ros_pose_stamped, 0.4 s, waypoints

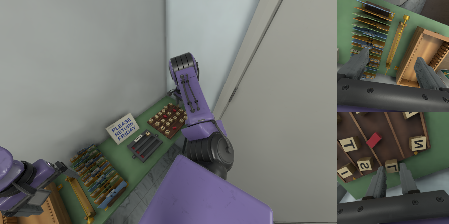R 373 -676 33, 1 0 -100, 93 -36 1, 30. L 420 59 212, 0 0 -100, 0 100 0, 94. Base. Head -58 46. Camera 93 -69 632, 37 -59 -72, -85 -53 0
right_pose: {position: {x: 0.3726, y: -0.6758, z: 0.0330}, orientation: {x: 0.826, y: 0.564, z: 0.003, w: 0.001}}
right_gripper: {position: 0.0298}
left_pose: {position: {x: 0.4197, y: 0.0587, z: 0.2122}, orientation: {x: 0.000, y: 1.000, z: 0.000, w: 0.000}}
left_gripper: {position: 0.0940}
base: {forward: 0.0000, left: 0.0000, turn_left: 0.000}
head: {pan: -1.011, tilt: 0.802}

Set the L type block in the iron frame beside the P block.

right_pose: {position: {x: 0.3728, y: -0.6753, z: 0.0242}, orientation: {x: 0.825, y: 0.565, z: 0.004, w: 0.002}}
right_gripper: {position: 0.0128}
left_pose: {position: {x: 0.4198, y: 0.0590, z: 0.2121}, orientation: {x: 0.000, y: 1.000, z: 0.000, w: 0.000}}
base: {forward: 0.0001, left: 0.0000, turn_left: 0.000}
